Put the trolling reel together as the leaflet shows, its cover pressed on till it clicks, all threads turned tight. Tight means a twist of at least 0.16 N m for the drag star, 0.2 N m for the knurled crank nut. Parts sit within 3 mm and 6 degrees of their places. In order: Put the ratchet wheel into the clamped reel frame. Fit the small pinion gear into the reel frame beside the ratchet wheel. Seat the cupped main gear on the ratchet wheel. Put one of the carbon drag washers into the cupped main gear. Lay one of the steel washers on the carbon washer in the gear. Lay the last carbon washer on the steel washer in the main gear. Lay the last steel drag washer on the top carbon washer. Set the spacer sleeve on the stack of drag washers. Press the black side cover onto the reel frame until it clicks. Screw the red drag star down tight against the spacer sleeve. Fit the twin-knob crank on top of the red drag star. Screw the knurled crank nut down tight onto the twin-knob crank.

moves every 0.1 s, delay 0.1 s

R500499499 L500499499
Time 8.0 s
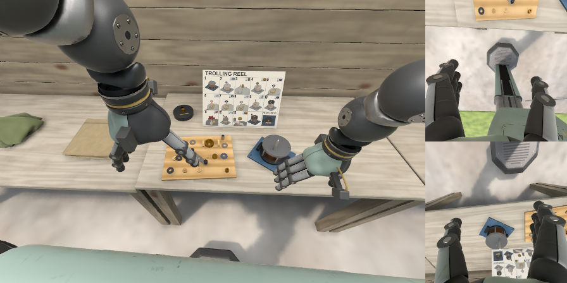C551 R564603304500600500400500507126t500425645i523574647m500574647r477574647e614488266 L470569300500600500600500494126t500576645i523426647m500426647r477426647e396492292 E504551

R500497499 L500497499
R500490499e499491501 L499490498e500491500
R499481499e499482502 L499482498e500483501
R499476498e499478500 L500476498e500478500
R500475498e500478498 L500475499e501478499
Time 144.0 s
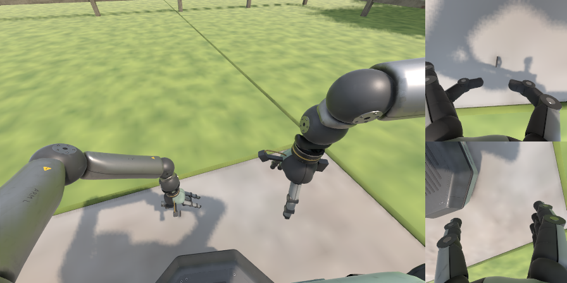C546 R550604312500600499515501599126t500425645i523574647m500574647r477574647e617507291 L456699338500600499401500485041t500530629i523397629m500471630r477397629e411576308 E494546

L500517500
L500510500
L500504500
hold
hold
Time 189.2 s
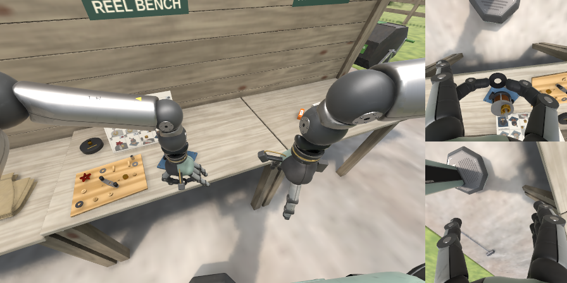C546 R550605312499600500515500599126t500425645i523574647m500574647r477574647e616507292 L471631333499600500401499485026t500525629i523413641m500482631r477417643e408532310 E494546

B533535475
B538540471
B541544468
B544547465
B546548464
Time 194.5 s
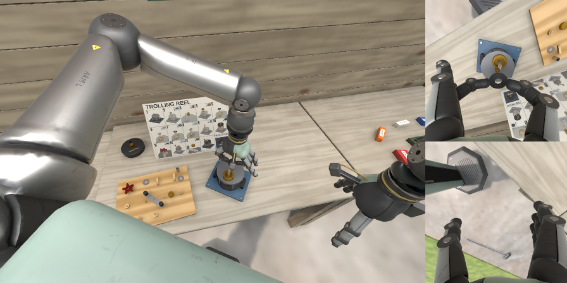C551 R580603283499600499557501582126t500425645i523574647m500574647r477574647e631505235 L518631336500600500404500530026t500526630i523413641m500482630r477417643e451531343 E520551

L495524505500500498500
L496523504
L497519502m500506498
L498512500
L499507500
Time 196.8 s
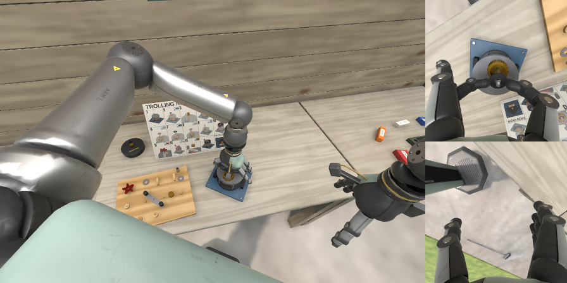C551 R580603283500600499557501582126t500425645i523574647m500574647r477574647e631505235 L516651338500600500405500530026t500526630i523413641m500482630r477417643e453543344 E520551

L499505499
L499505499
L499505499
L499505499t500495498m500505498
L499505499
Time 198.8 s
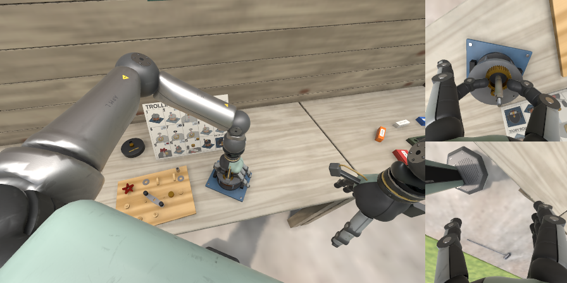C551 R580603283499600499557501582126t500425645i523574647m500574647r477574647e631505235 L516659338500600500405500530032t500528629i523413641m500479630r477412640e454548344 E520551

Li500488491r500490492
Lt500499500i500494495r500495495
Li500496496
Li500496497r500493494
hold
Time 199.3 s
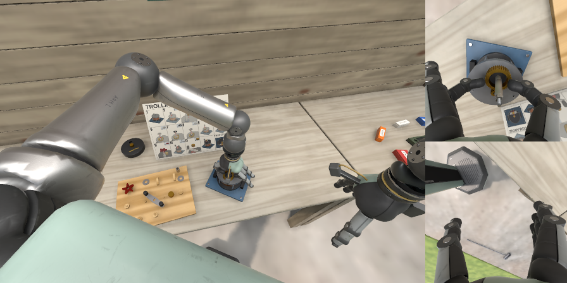C551 R580603283500600499557501582126t500425645i523574647m500574647r477574647e631505235 L516659338500600500405500530036t500528629i523401632m500474631r477403634e454548344 E520551

Lr500496496
Lr500498498
L499495500t500502500m500497500
L499488500
L497476499500498500500
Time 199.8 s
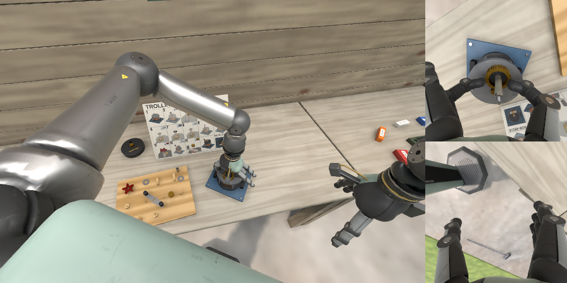C551 R580603283499600499557501582126t500425645i523574647m500574647r477574647e630505235 L516658339500600500405500530038t500528629i523398630m500473631r477398629e454548344 E520551

L492462500500495500500
L483458502500490500500t500501500e477473500
L472462503500482500500
L461477505500475500500
L453494507500470500500
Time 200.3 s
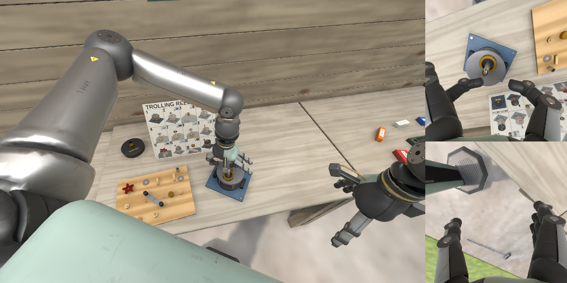C551 R580603283499600499557501582126t500425645i523574647m500574647r477574647e630505235 L508640340500600501400500509041t500530629i523398629m500471631r477397629e444537345 E520551

L450509507499468500500
L449520506499467500500e456514492
L450529506499468501500e460517491
L453534506500469500500e463520489
L457537505500471500500
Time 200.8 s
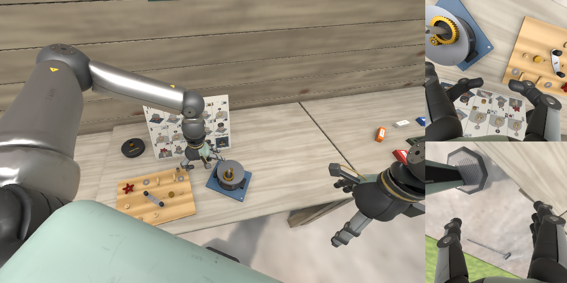C551 R580604283499600499557501582126t500425645i523574647m500574647r477574647e631506235 L482649343500600499413500451041t500530629i523398629m500471631r477397629e419543341 E520551

L460539505500474500500
L465538504500477500500
L472534503500482500500
L480530502500487500500
L488524501501491500500
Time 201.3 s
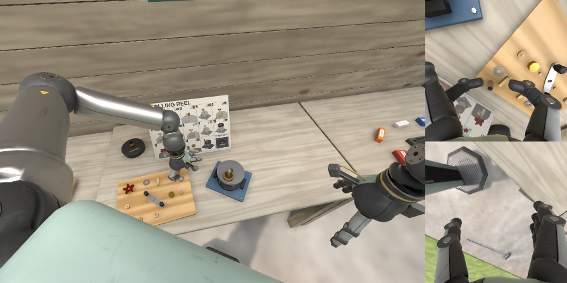C551 R580604283500600499557501582126t500425645i523574647m500574647r477574647e631506236 L463670346500600499441499419041t500530629i523398629m500471631r477397629e404555334 E520551

L493518500501495500500
L497512500
L499506499500499500500
L500501499
hold
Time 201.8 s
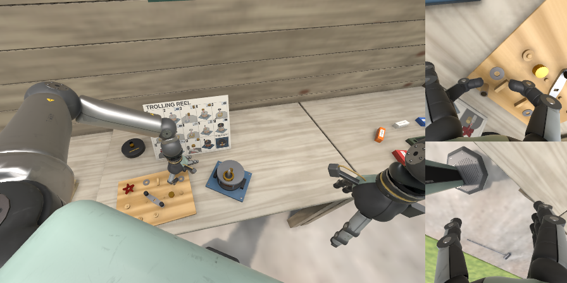C551 R580604283500600499557501582126t500425645i523574647m500574647r477574647e631506236 L460677346500600499447499415041t500530629i523398629m500471631r477397629e403560333 E520551

hold
hold
hold
L501499499
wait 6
L499505499e504499503
L497511500e506503503
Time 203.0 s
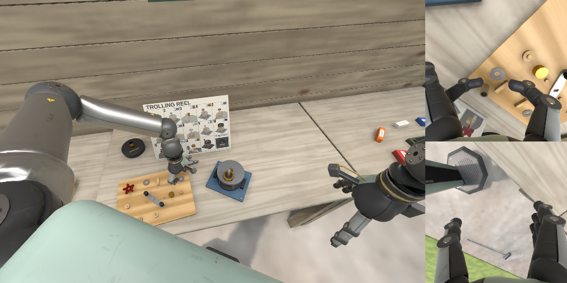C551 R580604283500600499557501582126t500425645i523574647m500574647r477574647e631506236 L460677346500600499447499415041t500530629i523398629m500471631r477397629e404560333 E520551

L497515501501500501500
L497516500
L498512499
L499507500
L499503499
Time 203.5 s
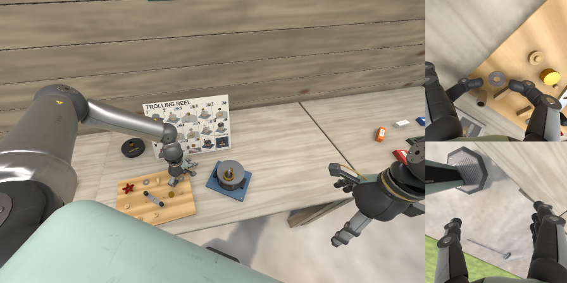C551 R580603283500600499557501582126t500425645i523574647m500574647r477574647e631505235 L459684346499600500447500415041t500530629i523398629m500471631r477397629e406562334 E520551

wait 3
L500500499
hold
L500500499
hold
L500500499
hold
L500501499
Lm500500501
L500500499t500496501m500503501
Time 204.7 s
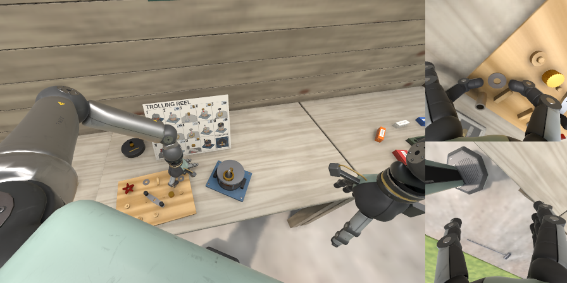C551 R580603283500600499557501582126t500425645i523574647m500574647r477574647e631505236 L459685347499600500447500415041t500530629i523398629m500472630r477397629e406563334 E520551

Lt500495501m500504501
Lt500495500m500505500
Lt500496500m500505500
Lm500505500
L500500499t500497500m500505500
Lm500505500
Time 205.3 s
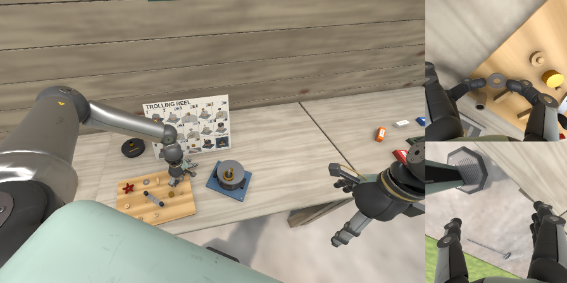C551 R580603283500600499557501582126t500425645i523574647m500574647r477574647e631505236 L459685347499600500447500415032t500526629i523398629m500477630r477397629e406563334 E520551

Lt500497500m500505500
Lt500496500m500505500
Lt500500499m500501500
L500500500t500498498i500502502m500503498r500503502
Li500506505m500505497r500506505
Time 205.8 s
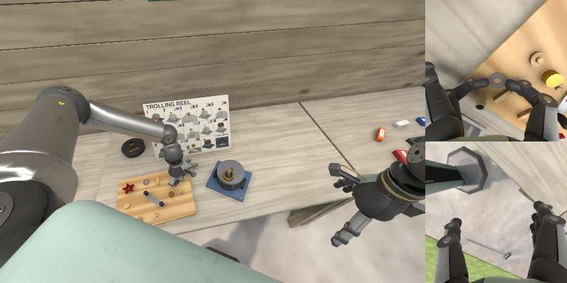C551 R580603283500600499557501582126t500425645i523574647m500574647r477574647e631505236 L459685347499600500447500415026t500525629i523398629m500481631r477397629e406563334 E520551

Lt500496499m500506498r500506505
Lt500496499i500506505r500506505
Li500506505r500506505
Li500507505r500507505
Li500505503r500507504
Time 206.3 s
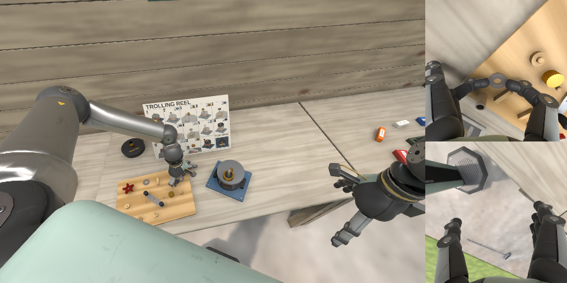C551 R580603283500600499557501582126t500425645i523574647m500574647r477574647e631505236 L459685347499600500447500415026t500525629i523405636m500481631r477406636e406563334 E520551

L500495499i500502501r500506504
L499487499i500503502r500506503
L500472499500501500500i500505503r500506504
L502456499
L508445498500503500500e492473499
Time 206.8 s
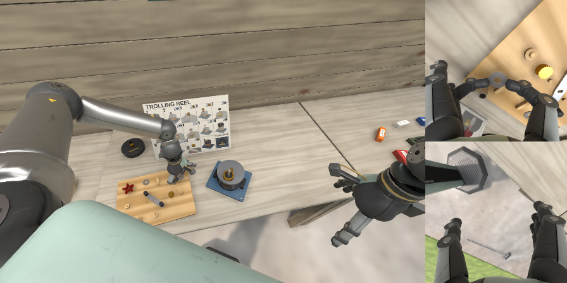C551 R580603283500600499557501582126t500425645i523574647m500574647r477574647e631505235 L459677346500600500446500416025t500525629i523413641m500482631r477415642e404560333 E520551

L515442496500507500500t500495498i500503501m500506497r500501500e501470503
L526444495500512500500
L537450494499517501500i500503501
L547459493499522501500
L554470491500525500500
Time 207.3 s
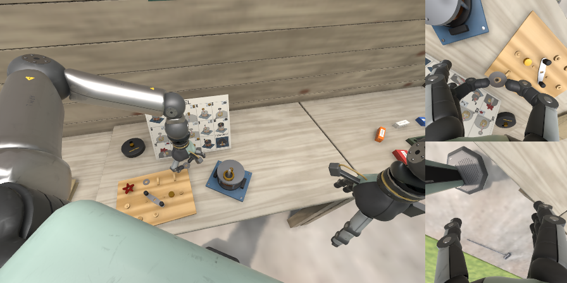C551 R580603283500600499557501582126t500425645i523574647m500574647r477574647e631505236 L473648345500600500430500429025t500524629i523417642m500482631r477417643e406545335 E520551

L559479490500527500500e556486518
L560487490500528500500e562488515
L556495490500526500500e558495511
L548501491500522500500e549500507
L539506493500518499500e541502503
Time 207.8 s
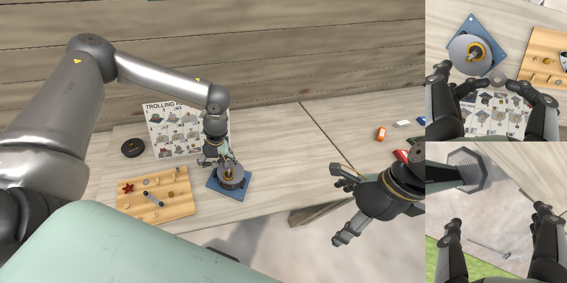C551 R580603283500600499557501582126t500425645i523574647m500574647r477574647e630506235 L503640340499600500404499471025t500524629i523418643m500482631r477417643e434539344 E520551

L530509495500514499500
L520509496500510499500
L511507497500506499500
L504504499
L500501500
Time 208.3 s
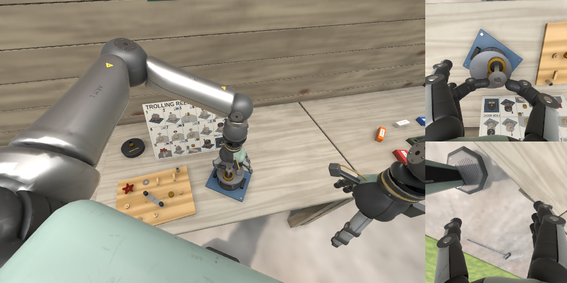C551 R580603283500600499557501582126t500425645i523574647m500574647r477574647e630505235 L516645339500600500400500491025t500524629i523418643m500482631r477417643e450541345 E520551

hold
L498500499
hold
hold
L499499499
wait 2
L498499499
hold
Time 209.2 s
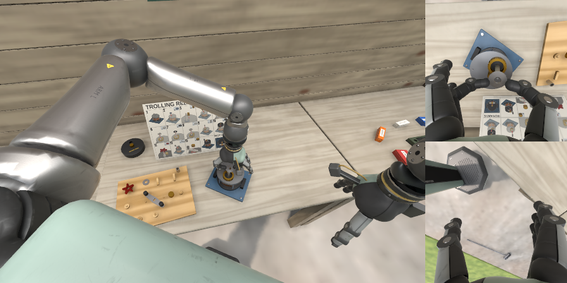C551 R580603283499600499557501582126t500425645i523574647m500574647r477574647e631505235 L516645339500600500400500490025t500524629i523418643m500482631r477417643e450541345 E520551

hold
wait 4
L499500500499500500500
L499501502497501500500
L499503502497500499500
L499504500
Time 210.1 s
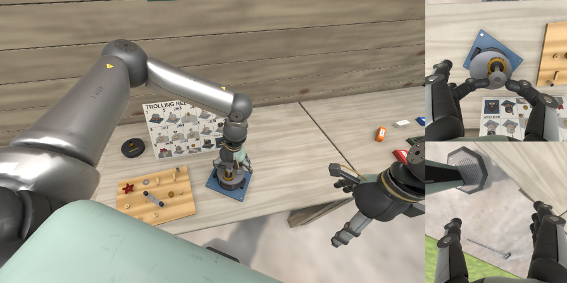C551 R580603283499600499557501582126t500425645i523574647m500574647r477574647e631505235 L516645339500600498400500491025t500524629i523418643m500482631r477417643e450542345 E520551

L499505499500500500500
L499505499
L499505499
L499505499
L499505499
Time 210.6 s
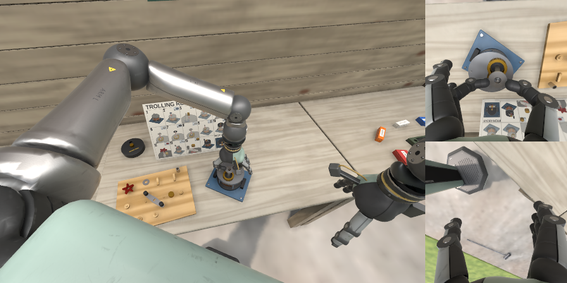C551 R580603283500600499557501582126t500425645i523574647m500574647r477574647e631505235 L516648339501600497400500491025t500524629i523418643m500482631r477417643e450544345 E520551

L499505499
L499505500
L499505500
L499505499
L499505499
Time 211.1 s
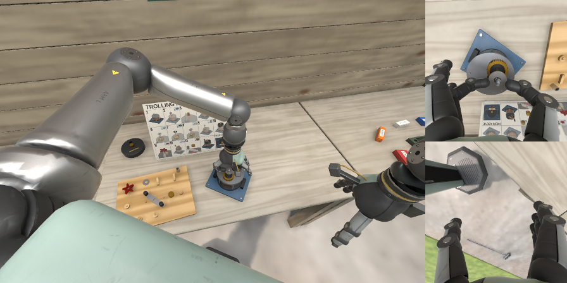C551 R580603283500600499557501582126t500425645i523574647m500574647r477574647e631505235 L516652339501600497400500491025t500524629i523418643m500482631r477417643e451546345 E520551

L499505499
L499505499
L499505499
L499505499
L499504499
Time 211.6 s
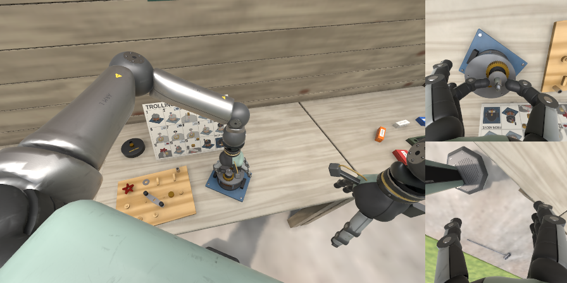C551 R580603283500600499557501582126t500425645i523574647m500574647r477574647e631505235 L516655339501600497400500491025t500524629i523418643m500482631r477417643e451548345 E520551

L499504500
L499505500
L499505499
L499505499
L499504499
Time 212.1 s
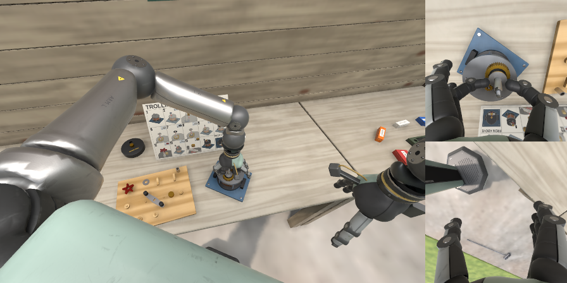C551 R580603283500600499557501582126t500425645i523574647m500574647r477574647e631505235 L516658340501600497400500491025t500524629i523418643m500482631r477417643e452550345 E520551

L499502499t500498499m500503498
Lt500499500m500501500
Lt500501500m500499500
hold
Lt500502500m500498500
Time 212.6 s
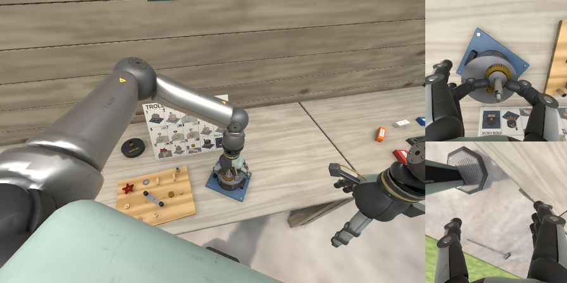C551 R580603283500600499557501582126t500425645i523574647m500574647r477574647e631505235 L516659339501600497400500491025t500524629i523418643m500482631r477417643e452551345 E520551

Lt500503500i500494497m500495500r500494497
Lt500505500i500487492m500493500r500488493
Lt500503500i500484490r500485490
Lt500501500i500487491r500488491
Li500491494r500491493
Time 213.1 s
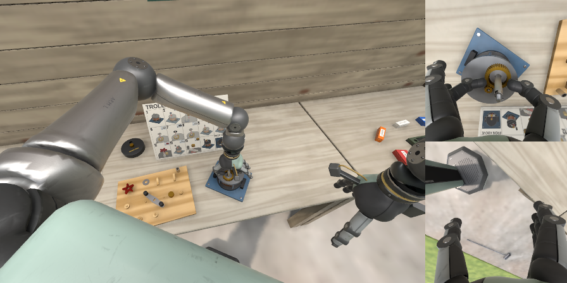C551 R580603283499600499557501582126t500425645i523574647m500574647r477574647e631505235 L516659339501600497400500491035t500528629i523407637m500475631r477407637e452551345 E520551

Li500495496
L499500499r500497497
Li500499499r500499499
hold
hold
L499492496t500502500i500498498m500497500
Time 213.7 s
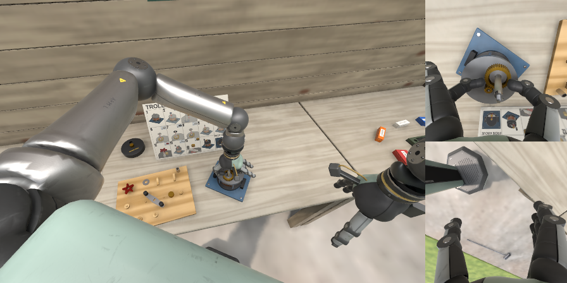C551 R580603283499600499557501582126t500425645i523574647m500574647r477574647e631505235 L516659339501600497400500491037t500528629i523399631m500474631r477398629e452551345 E520551

L496486492500501500500
L483483482500503500500m500498500e486487502
L468485472500504500500e473488502
L455491468500506500500e463494500
L446498467500508500500e456498498
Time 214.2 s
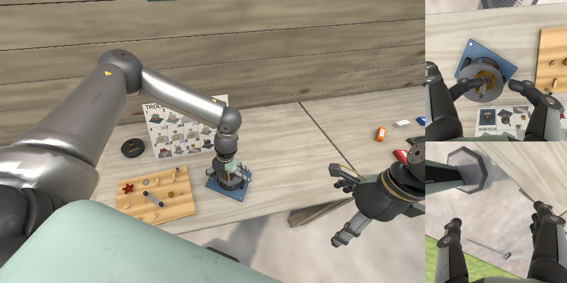C551 R580604283499600499557501582126t500425645i523574647m500574647r477574647e630506235 L507653330501600497400501496041t500530629i523399631m500472631r477397629e445547345 E520551

L442503469501508500500e455499495
L442506472501508500500
L441509473500508500500
L442510474500508500500
L442511475500508501500e440518476
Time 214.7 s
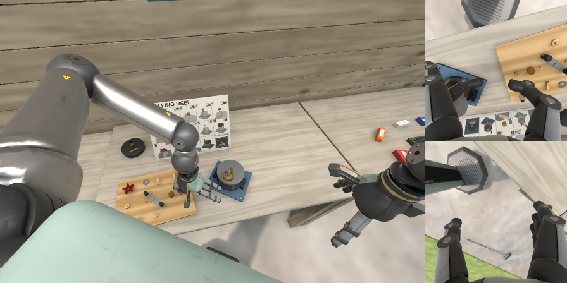C551 R580603283499600499557501582126t500425645i523574647m500574647r477574647e631506235 L477656315501600498401501511041t500530629i523399631m500472631r477397629e420548341 E520551

L443511476501507501500e436523466
L442512477501507500500e432518453
L441514478501508500500e430512441
L441515480501508501500e436506432
L440515480501508501500
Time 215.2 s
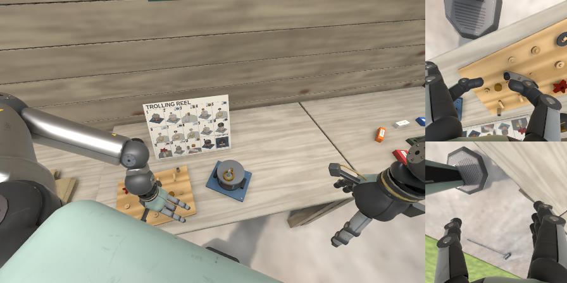C551 R580603283499600499557501582126t500425645i523574647m500574647r477574647e631505235 L446663302500600499403501525041t500530629i523399631m500472631r477397629e384556319 E520551

L441516482501507500500
L444516485501507500500
L449515488501507501500
L457514492501506501500
L466513496500505500500e495488479
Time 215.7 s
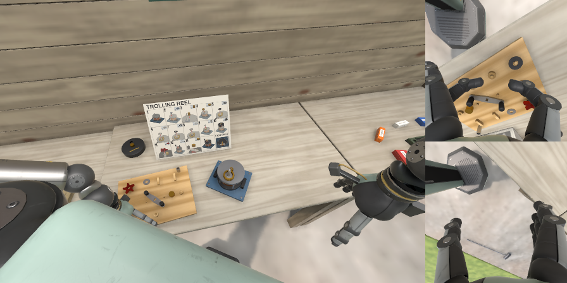C551 R580603284500600499557501582126t500425645i523574647m500574647r477574647e632506236 L416671295499600500407500537041t500530629i523399631m500472631r477397629e362550281 E520551

L473511500500504500500e498490493
L484508503
L492505503501501500500
L497502501
hold
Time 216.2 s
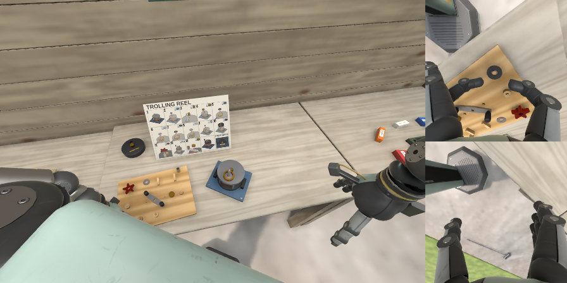C551 R580604284500600499557501582126t500425645i523574647m500574647r477574647e631506236 L405676295500600500409499542041t500530629i523399631m500472631r477397629e361546275 E520551

hold
hold
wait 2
L501499499
L502499499
hold
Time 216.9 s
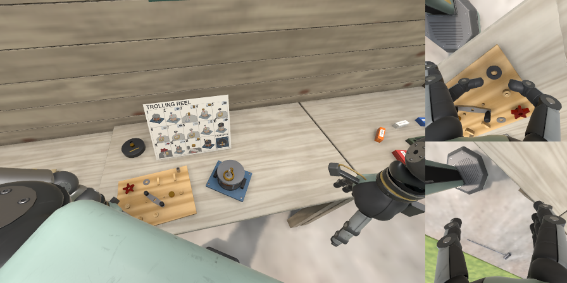C551 R580603284500600499557501582126t500425645i523574647m500574647r477574647e631506236 L406676295499600500409499542041t500530629i523399631m500472631r477397629e361546275 E520551

hold
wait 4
L501505498
L502511497500500499500
L502514497499500499500
L503514498499500499500t500497500i500498498m500502500
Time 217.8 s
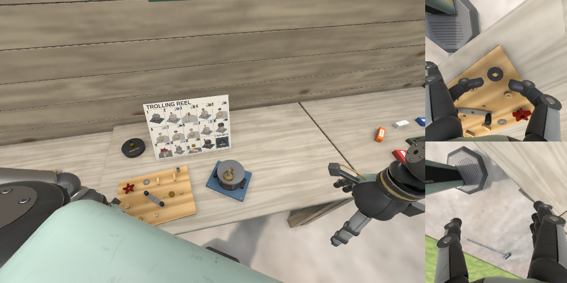C551 R580603284500600499557501582126t500425645i523574647m500574647r477574647e631506236 L406679295500600500409500542041t500530629i523399631m500472631r477397629e361547278 E520551

L502512498500500499500t500494500m500505500
L501507498m500505500
L500503499m500505500
Lm500505500
Lt500498500m500505500
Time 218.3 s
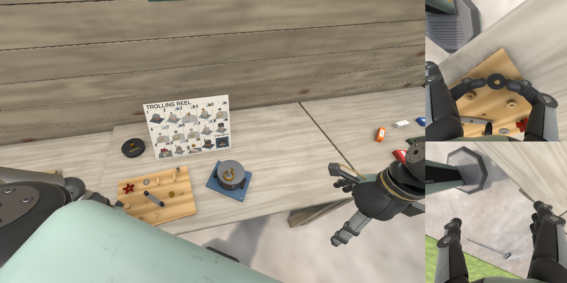C551 R580603284500600499557501582126t500425645i523574647m500574647r477574647e631506236 L407684294501600500409501542031t500525629i523400631m500476631r477397629e363550283 E520551

Lt500502499m500501499
Lt500500499i500499499m500503498r500503502
Lt500499498i500503502m500505497r500506505
Lt500497499i500505504m500506498r500506505
Li500505504r500506505
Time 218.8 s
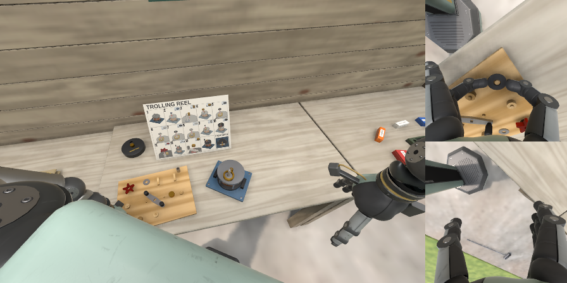C551 R580603284500600499557501582126t500425645i523574647m500574647r477574647e631506236 L407684294501600500409501542028t500525629i523401633m500479630r477400631e363550283 E520551

Lt500496499i500503502r500506505
Lm500504499r500507505
Lr500507504
Li500499499r500505503
L500498499r500506503
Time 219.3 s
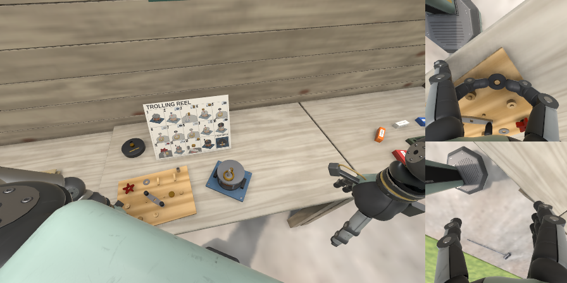C551 R580604284500600499557501582126t500425645i523574647m500574647r477574647e631506236 L407684294501600500409501542026t500524628i523411640m500480630r477409638e363550283 E520551

L500492499r500507504
L501484499
L508471502
L518460506
L531458511
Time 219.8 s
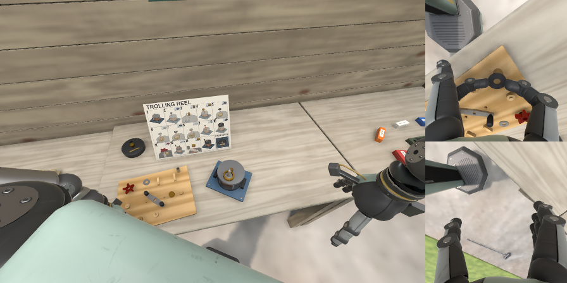C551 R580603284500600499557501582126t500425645i523574647m500574647r477574647e631506236 L408677295501600500409501542025t500523628i523413642m500481630r477416642e361547277 E520551

L542464515
L549470518
L550475519499500501500
L552478520
L553481519
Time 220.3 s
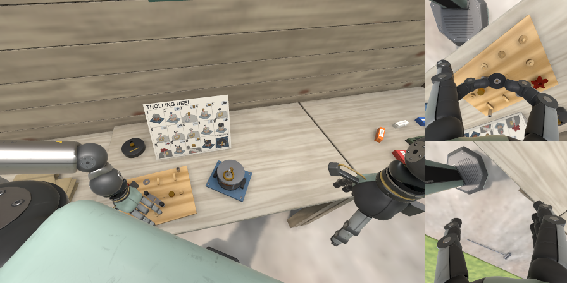C551 R580604284500600499557501582126t500425645i523574647m500574647r477574647e631506237 L430659304501600500409501542025t500523628i523413642m500481630r477417642e366552292 E520551

L554483519
L556485519e554507563
L555487519499500501500e561490560
L555487520e566475554
L555489520e565469544
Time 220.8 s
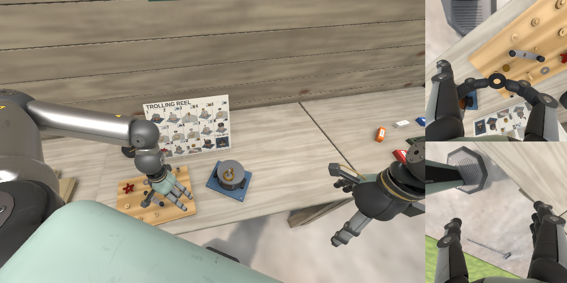C551 R580603283500600499557501582126t500425645i523574647m500574647r477574647e631505236 L459650315500600499409501542025t500523628i523413642m500481630r477417642e392556326 E520551

L554491520e563473532
L554491520500500500500e559484523
L554492520500500500500e555491517
L552495519
L551495519
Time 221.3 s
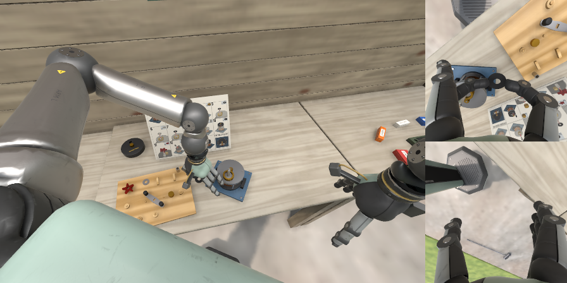C551 R580603283500600499557501582126t500425645i523574647m500574647r477574647e631505235 L488645327499600499409499542025t500523628i523413642m500481630r477417642e425544342 E520551

L544498517
L537499514
L530500511500500500500
L523501508e525494500
L513503505e518491499
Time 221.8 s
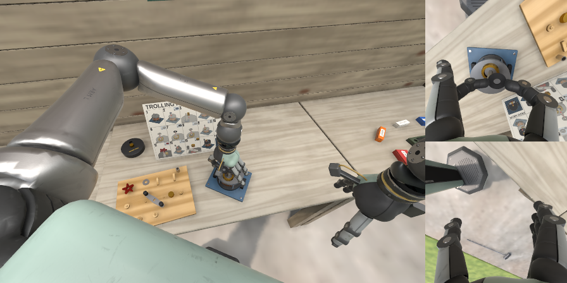C551 R580603283500600499557501582126t500425645i523574647m500574647r477574647e630505235 L511644336498600498409499542025t500523628i523413642m500481630r477417642e446544345 E520551

L506503502e511494499
L502502501e504498500
Le501500500
hold
hold
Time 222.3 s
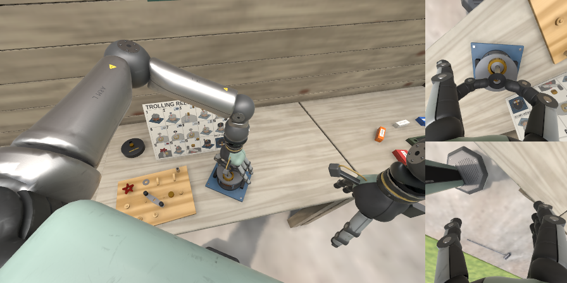C551 R580603283499600499557501582126t500425645i523574647m500574647r477574647e630505235 L516646338499600498409499542025t500523628i523413642m500481630r477417642e451542345 E520551

hold
hold
hold
L498499499
hold
L498499499
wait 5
L499501500
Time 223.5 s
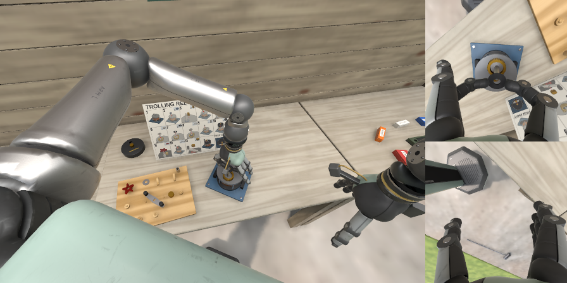C551 R580603283499600499557501582126t500425645i523574647m500574647r477574647e631505235 L516646338499600498409500542025t500523628i523413642m500481630r477417642e451542345 E520551

L499502500502500499500
L499503500
L499504500501500499500
L499505499
L499505499
